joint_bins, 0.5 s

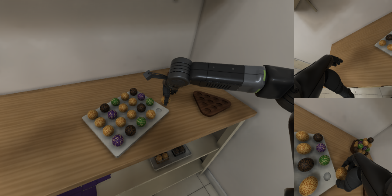R joints 114 49 -105 107 64 -76 80, 556 -232 77, 0 0 -100, 96 -30 0, 25, tips 15 18 125, 16 72 125, 6 43 70, -10 40 62, -21 39 56. L joints 149 68 -92 137 99 -111 91, 318 283 242, 0 0 -100, -88 -48 0, 96, tips 15 12 123, 21 -106 124, 4 -106 125, -13 -107 122, -28 -104 102. Torso joints 216. Base. Head -15 33. Camera 138 -21 453, 74 -21 -63, -25 -97 3

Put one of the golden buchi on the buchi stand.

135 170 126 102 142 153 58 27 128 128 128 128 128 128 128 128 125 128 128 125 127 129 125 129 128 128 128 129 127 128 255 128 128 128 128 128 128 128 128 128 128 128 128 128 128 128 127 128 128 128 128 128
